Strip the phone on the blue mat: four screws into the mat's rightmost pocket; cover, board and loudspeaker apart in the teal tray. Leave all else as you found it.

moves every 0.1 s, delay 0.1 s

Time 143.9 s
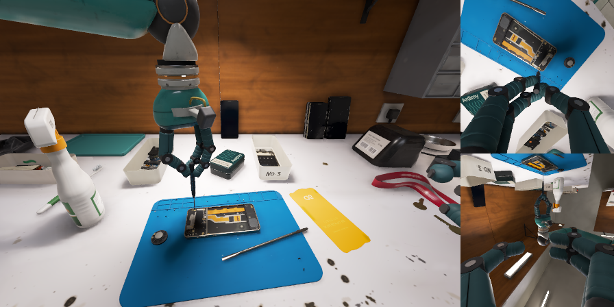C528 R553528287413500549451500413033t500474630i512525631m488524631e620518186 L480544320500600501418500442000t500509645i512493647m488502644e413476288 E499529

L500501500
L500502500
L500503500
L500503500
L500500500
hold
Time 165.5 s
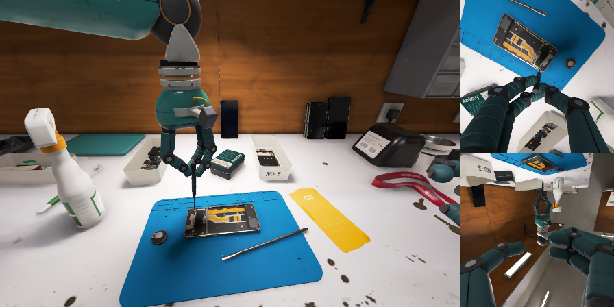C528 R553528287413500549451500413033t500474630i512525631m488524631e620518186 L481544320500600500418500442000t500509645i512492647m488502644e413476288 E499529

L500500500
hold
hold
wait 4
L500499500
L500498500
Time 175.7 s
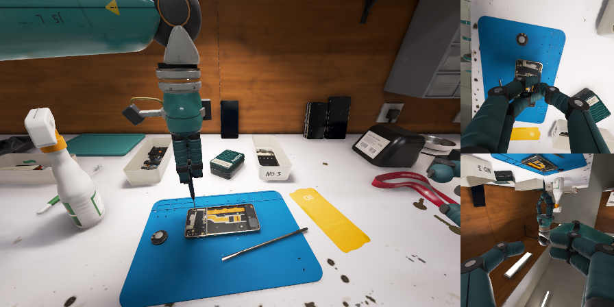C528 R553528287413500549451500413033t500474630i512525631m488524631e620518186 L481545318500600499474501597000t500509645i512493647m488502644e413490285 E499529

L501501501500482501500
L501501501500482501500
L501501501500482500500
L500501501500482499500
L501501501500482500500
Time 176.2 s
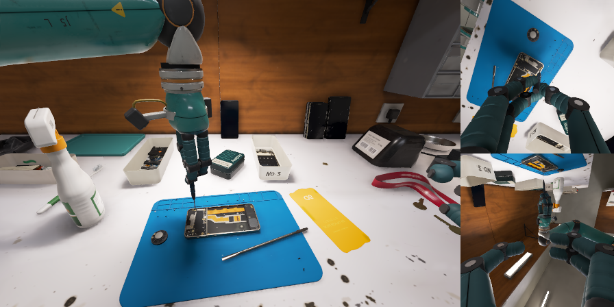C528 R553528287413500549451500413033t500474630i512525631m488524631e620518186 L482545318500600499443500582000t500509645i512493647m488502644e415492285 E499529

L500501501500482500500
L500501501500482500500
L500501501500482500500
L500501501500482500500
L500501501500482500500
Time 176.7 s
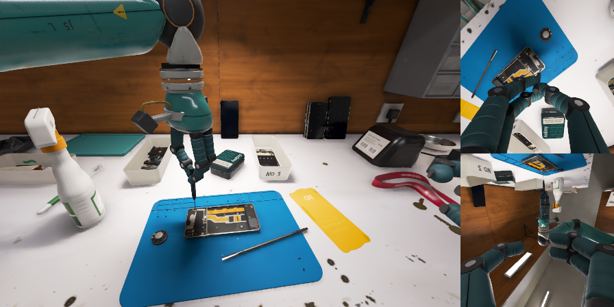C528 R553528287413500549451500413033t500474630i512525631m488524631e620518186 L482545318500600499419501558000t500509645i512493647m488502644e415493285 E499529

L500501501500482500500
L501501501500482500500
L500501502500482500500
L500501502500482500500
L500501501500482500500
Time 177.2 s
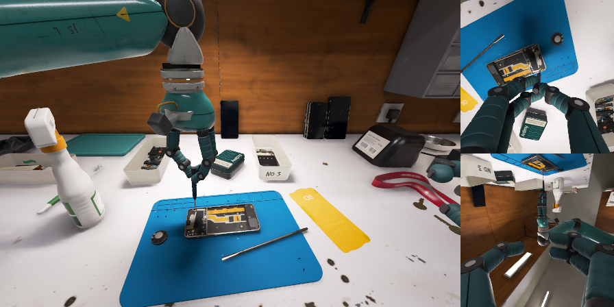C528 R553528287413500549451500413033t500474630i512525631m488524631e620518186 L482545319500600499404501527000t500509645i512493647m488502644e416495284 E499529

L500500501500482500500
L499501501500482500500
L499501501500482500500
L500501501500484500500
L500501501500490500500
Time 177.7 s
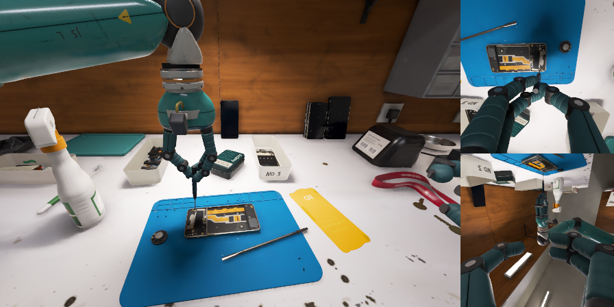C528 R553528287413500549451500413033t500474630i512525631m488524631e620518186 L482545320501600499400500493000t500509645i512493647m488502644e416497284 E499529

hold
hold
L500496500
L500492500
L500493500
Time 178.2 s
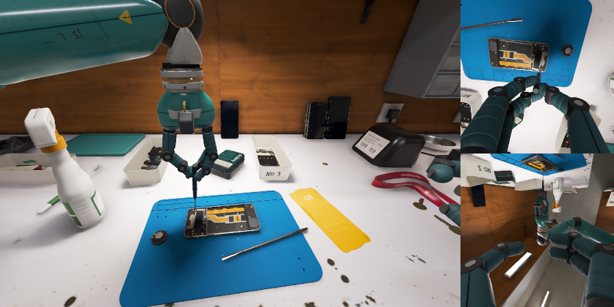C528 R553528287413500549451500413033t500474630i512525631m488524631e620518186 L482544320501600499401500484000t500509645i512493647m488502644e417497284 E499529

hold
hold
hold
L499500501
L499499502
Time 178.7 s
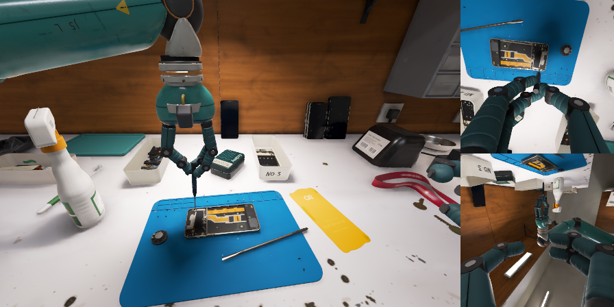C528 R553528287413500549451500413033t500474630i512525631m488524631e620518186 L482543320501600499401500485000t500509645i512493647m488502644e417496284 E499529

hold
hold
hold
L501501498500523500500
L501500497500546500500
L501499497500554500500
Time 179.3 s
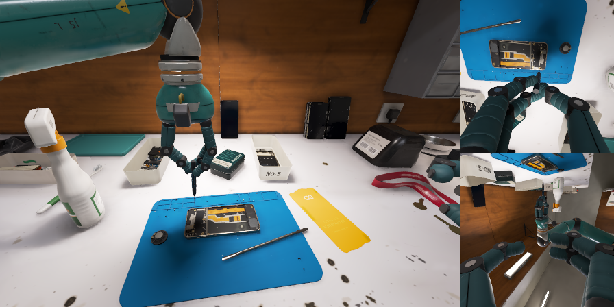C528 R553528287413500549451500413033t500474630i512525631m488524631e620518186 L482543320500600499400500498000t500509645i512493647m488502644e416496284 E499529

L500500496500555500500
L500501495500556500500
L499500497500556500500
L498499497500555500500
L498500496500555500500
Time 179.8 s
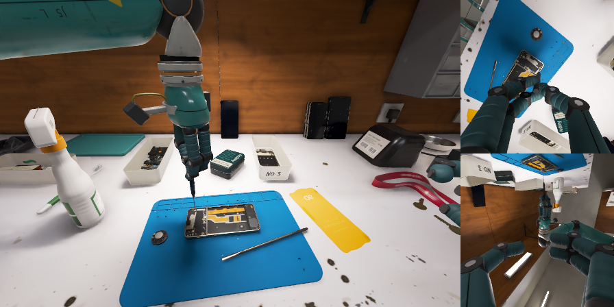C528 R553528287413500549451500413033t500474630i512525631m488524631e620518186 L482542318500600500447500585000t500509645i512493647m488502644e414490285 E499529

L497500497500555500500
L497500499499556501500
L496500500499556500500
L496500500500555500500
L496500500500555500500
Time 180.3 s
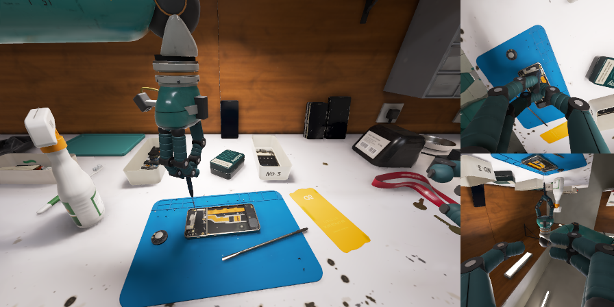C528 R553528287413500549451500413033t500474630i512525631m488524631e620518186 L480543317499600500546500589000t500509645i512493647m488502644e412485286 E499529

L496500501500556500500
L497499503499556500500
L497500503499555500500
L497500503500555500500
L498500503500556500500
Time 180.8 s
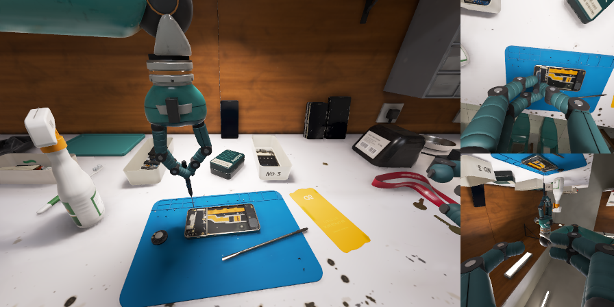C528 R553528287413500549451500413033t500474630i512525631m488524631e620518186 L478542318500600500600500506000t500509645i512493647m488502644e410481286 E499529

L500499504499556500500
L500500505499556500500
L501500503500556500500
L502500503500555500500
L502500504499555500500
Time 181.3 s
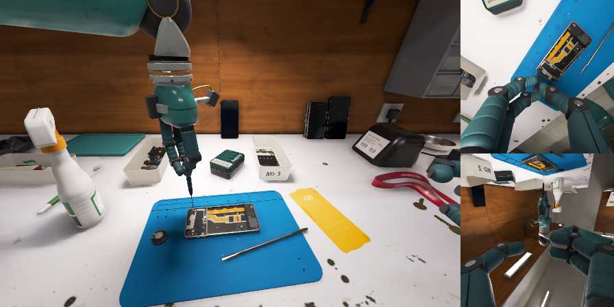C528 R553528287413500549451500413033t500474630i512525631m488524631e620518186 L478543320500600500555500417000t500509645i512493647m488502644e410478287 E499529

L503500503499556500500
L504500501500556500500
L504500501500555500500
L503500500500555500500
L503500499500552500500
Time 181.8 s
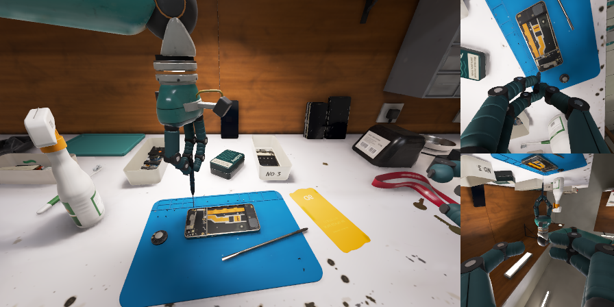C528 R553528287413500549451500413033t500474630i512525631m488524631e620518186 L480543321500600500456500410000t500509645i512493647m488502644e412476288 E499529

L502499499500533500500
L501499500499512500500
hold
L500500500500500500500
hold
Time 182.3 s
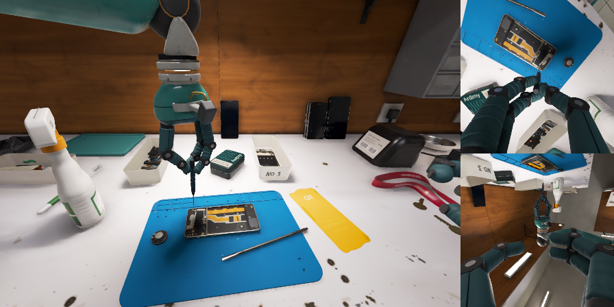C528 R553528287413500549451500413033t500474630i512525631m488524631e620518186 L480542321500600499418499442000t500509645i512493647m488502644e413475288 E499529

hold
L498500501
L497500501
hold
L499501500
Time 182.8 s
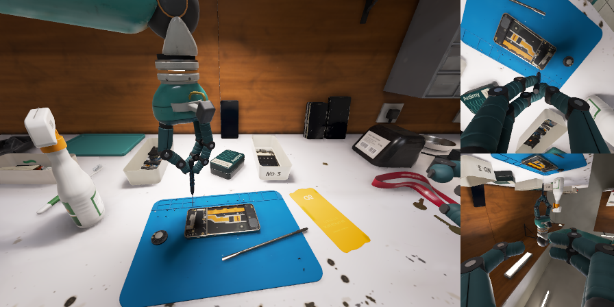C528 R553528287413500549451500413033t500474630i512525631m488524631e620518186 L480542321500600500418500442000t500509645i512493647m488502644e413475288 E499529

hold
L500500500
hold
L500501500
L500503499
L500504499
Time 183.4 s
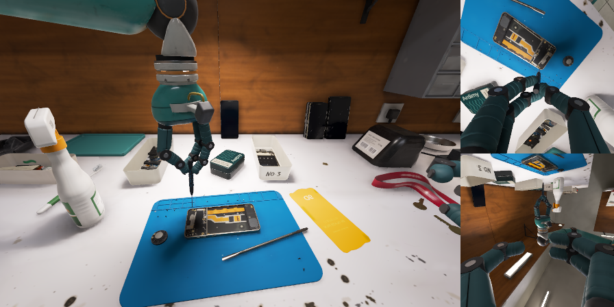C528 R553528287413500549451500413033t500474630i512525631m488524631e620518186 L479543321500600500418500442000t500509645i512493647m488502644e412475288 E499529

L500503500
L500502500
L500502500
L500503500
hold
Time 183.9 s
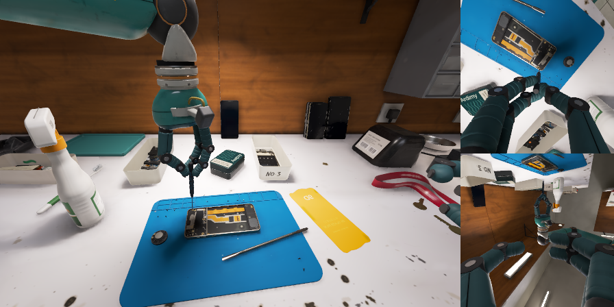C528 R553528287413500549451500413033t500474630i512525631m488524631e620518186 L480544321500600500418500442000t500509645i512493647m488502644e413476288 E499529

L500502500
L500502500
L500500500
hold
hold
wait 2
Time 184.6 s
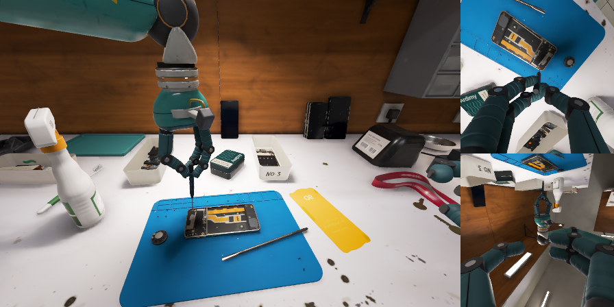C528 R553528287413500549451500413033t500474630i512525631m488524631e620518186 L480545321500600500418500442000t500509645i512493647m488502644e413476288 E499529

hold
L499496500
L499492500
L500493500
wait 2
L503500499
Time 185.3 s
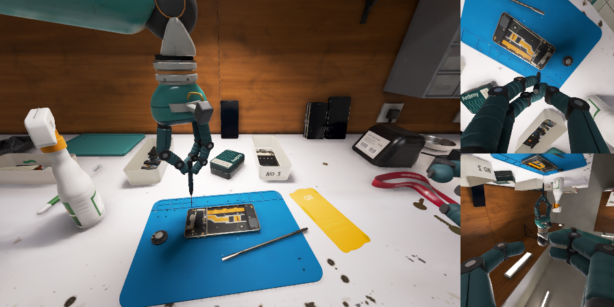C528 R553528287413500549451500413033t500474630i512525631m488524631e620518186 L479542321500600500419500442000t500509645i512493647m488502644e412475288 E499529

L505500499
L504500499
hold
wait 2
L500502500
L500503500
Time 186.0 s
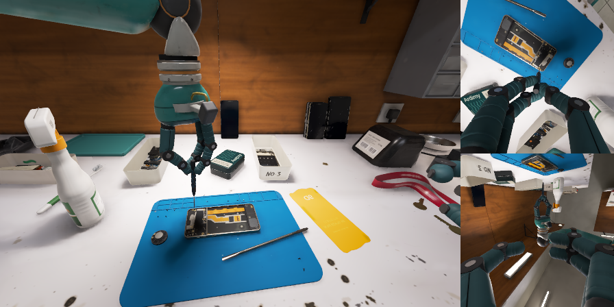C528 R553528287413500549451500413033t500474630i512525631m488524631e620518186 L481542320500600500418500442000t500509645i512493647m488502644e413475288 E499529

L500504500
L500503500
L500502500
L500502500
L500503500
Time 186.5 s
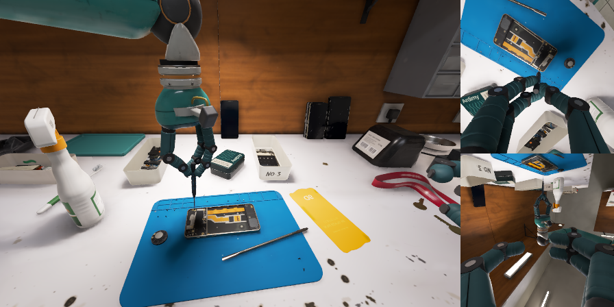C528 R553528287413500549451500413033t500474630i512525631m488524631e620518186 L481544320500600500418500442000t500509645i512493647m488502644e413476288 E499529

hold
L500500500
hold
hold
hold
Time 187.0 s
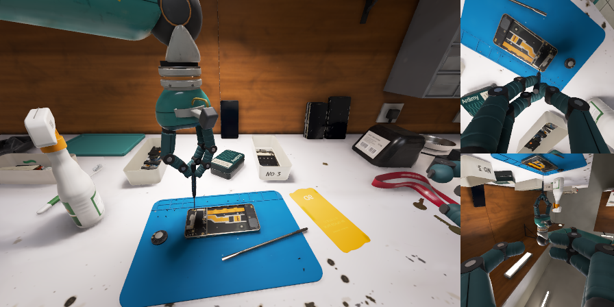C528 R553528287413500549451500413033t500474630i512525631m488524631e620518186 L481544320500600500418500442000t500509645i512493647m488502644e414476288 E499529

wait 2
L499500500500496500500
L499501500500483500500
L498501501500471500500
L498501501500467500500
L498501500501467500500
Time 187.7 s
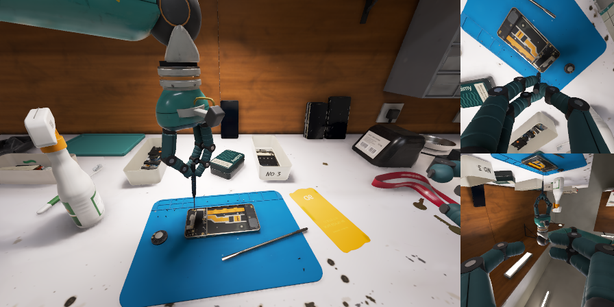C528 R553528287413500549451500413033t500474630i512525631m488524631e620518186 L480544321500600500434499425000t500509645i512493647m488502644e413477288 E499529

L497501500501466500500
L497501500500466500500
L498501500500467501500
L498501500500467501500
L498501499500466500500
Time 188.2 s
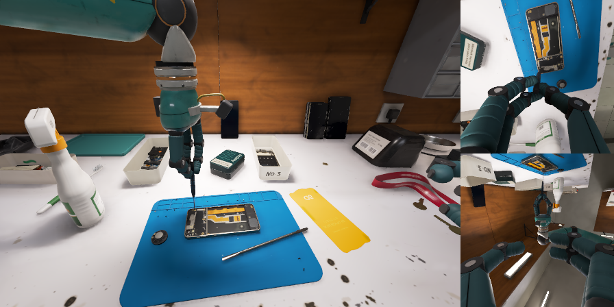C528 R553528287413500549451500413033t500474630i512525631m488524631e620518186 L479544321500600500491500400000t500509645i512493647m488502644e412478288 E499529

L498501499500466500500
L498501499500466500500
L498501499500466500500
L498501498500467500500
L499501498500467501500
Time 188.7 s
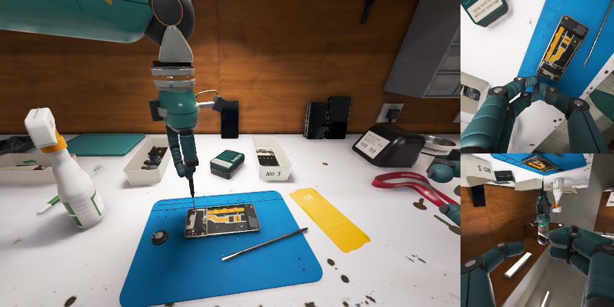C528 R553528287413500549451500413033t500474630i512525631m488524631e620518186 L478544320500600499552499415000t500509645i512493647m488502644e411479287 E499529

L499501498500466501500
L500501497501466500500
L500501497501467500500
L500501498500467500500
L500501498500466500500
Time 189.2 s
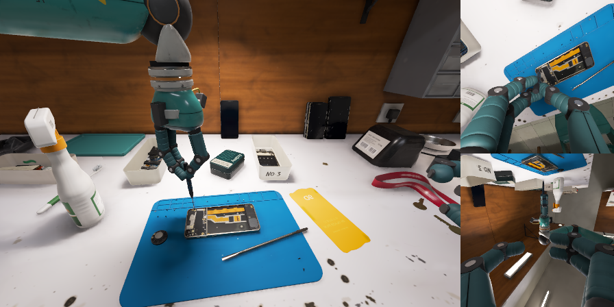C528 R553528287413500549451500413033t500474630i512525631m488524631e620518186 L478544319500600500592500462000t500509645i512493647m488502644e410481286 E499529

L500501498500466500500
L501501498500467501500
L502501498500467501500
L502501498500466500500
L501502499500466500500
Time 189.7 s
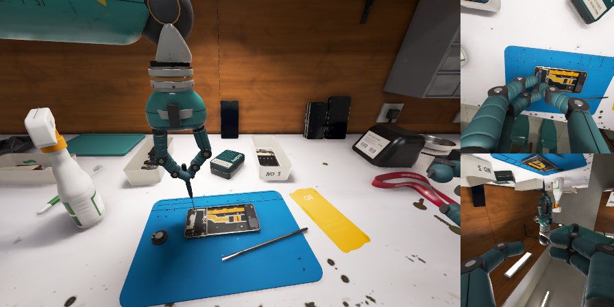C528 R553528287413500549451500413033t500474630i512525631m488524631e620518186 L478544318500600499597501523000t500509645i512493647m488502644e410483286 E499529

L501501499500466500500
L501501499500467500500
L502501499500467500500
L502501499500466500500
L503501499500466501500
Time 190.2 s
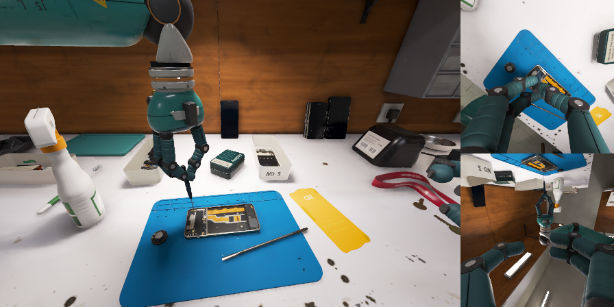C528 R553528287413500549451500413033t500474630i512525631m488524631e620518186 L479544317500600499565500576000t500509645i512493647m488502644e411485286 E499529

L503501500500467501500
L503501500501467500500
L502501500501466500500
L502501501500466500500
L502501501500466500500
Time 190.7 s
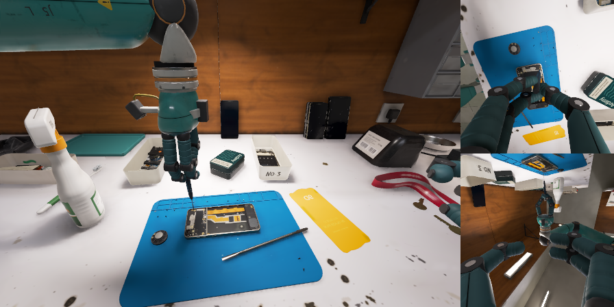C528 R553528287413500549451500413033t500474630i512525631m488524631e620518186 L480544317500600500507500600000t500509645i512493647m488502644e412488285 E499529

L502501501500467500500
L502501501500467500500
L501501502500466500500
L501501502500466500500
L501501502500466500500
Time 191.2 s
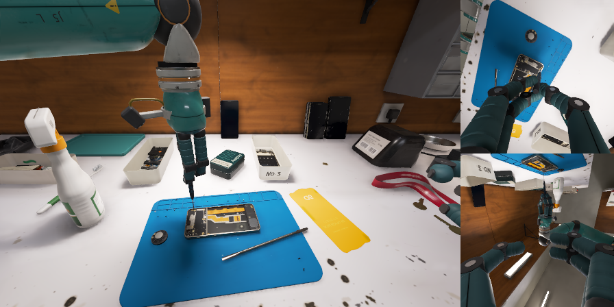C528 R553528287413500549451500413033t500474630i512525631m488524631e620518186 L481544318500600500446500584000t500509645i512493647m488502644e413491285 E499529

L502501502501466501500
L501501502501467501500
L500501503500467500500
L500501503500466500500
L500501502500466500500
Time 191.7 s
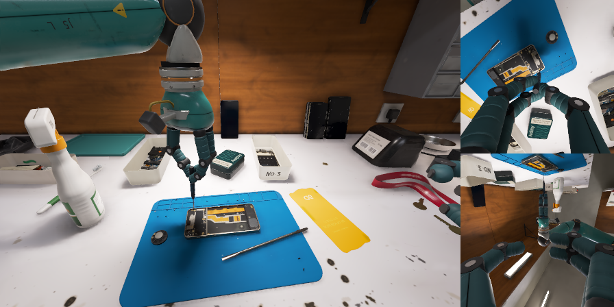C528 R553528287413500549451500413033t500474630i512525631m488524631e620518186 L482544319500600500407500536000t500509645i512493647m488502644e415493285 E499529

L499501502500467500500
L499501501501471500500
L500501501501483500500
hold
hold
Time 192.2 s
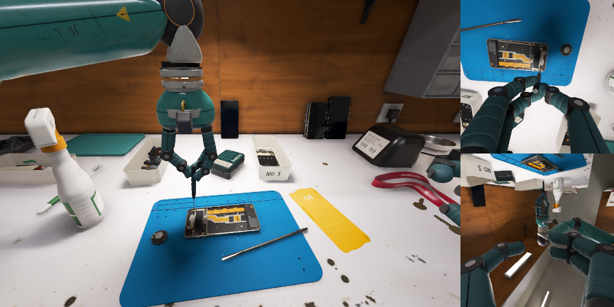C528 R553528287413500549451500413033t500474630i512525631m488524631e620518186 L481544320500600500401500485000t500509645i512493647m488502644e416496284 E499529

L499497500
L499493500
L500493500500500500500
hold
hold
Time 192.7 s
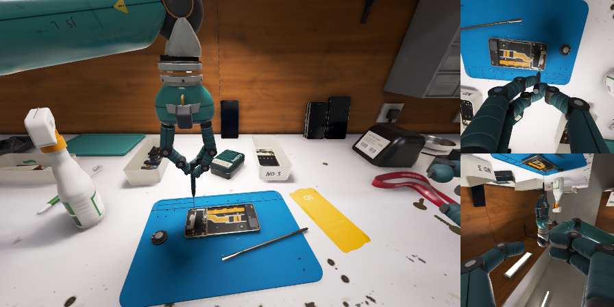C528 R553527287413500549451500413033t500474630i512525631m488524631e620518186 L481542320500600500401500484000t500509645i512493647m488502644e416495284 E499529

hold
L500498501
L501496500500504500500
L502496498500523500500
L503498495500544500500
L503500495499554500500
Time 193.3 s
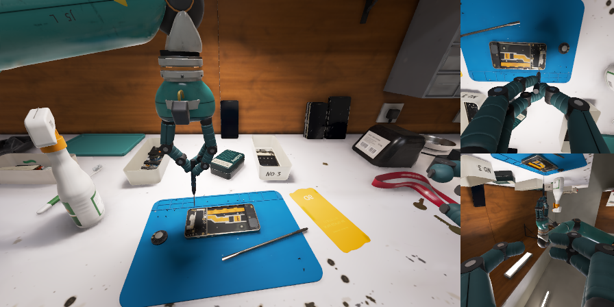C528 R553528287413500549451500413033t500474630i512525631m488524631e620518186 L482541319500600500400500498000t500509645i512493647m488502644e416494285 E499529

L502501494499556500500
L501500494500556500500
L500500494500556500500
L500500495499556500500
L500500495499556500500
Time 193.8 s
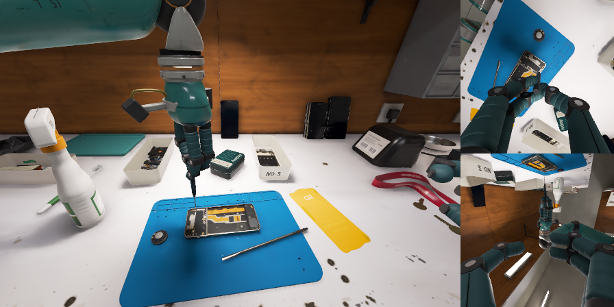C528 R553528287413500549451500413033t500474630i512525631m488524631e620518186 L483541316500600501447499585000t500509645i512493647m488502644e414489286 E499529

L499500496499556500500
L498500497500556500500
L499500497500556500500
L498500498500556500500
L498500500499556500500
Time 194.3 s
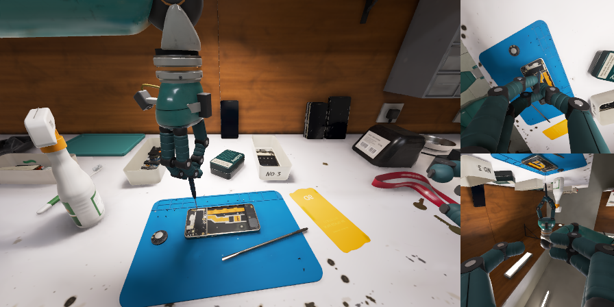C528 R553528287413500549451500413033t500474630i512525631m488524631e620518186 L482541314500600500547500588000t500509645i512493647m488502644e412485286 E499529

L499499500499556500500
L499500500500556500500
L499500501500556500500
L500500501500556500500
L501500502499556500500
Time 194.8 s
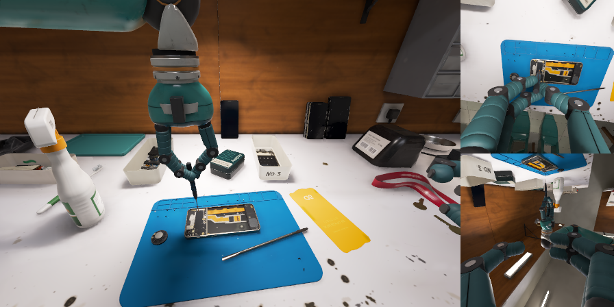C528 R553528287413500549451500413033t500474630i512525631m488524631e620518186 L481541314500600500600500503000t500509645i512493647m488502644e411481287 E499529

L502500503499556500500
L503500502500556500500
L503500501500556500500
L504499501500556500500
L505500501500556500500
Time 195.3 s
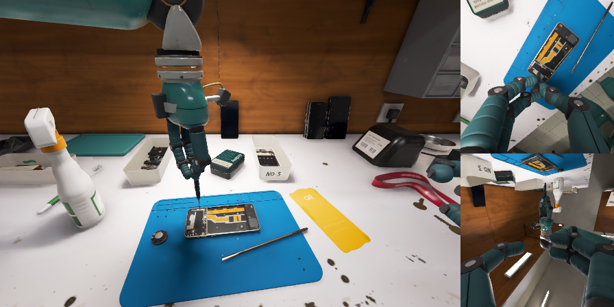C528 R553528287413500549451500413033t500474630i512525631m488524631e620518186 L483541315500600500552500415000t500509645i512493647m488502644e412478288 E499529

L505500500500556500500
L506500500499556500500
L506500500499556500500
L505500499500556500500
L504500499500552500500
